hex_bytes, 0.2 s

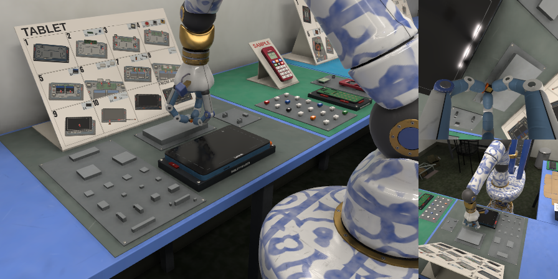R -44 373 840, -8 100 4, -69 -8 72, 14, tips 0 -15 131, 14 8 132, -13 7 132. Base. Camera 419, 0 45 89, 100 1 0

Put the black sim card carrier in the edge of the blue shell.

9D17F68157E381C803EC680080180E800800800800800800800800800
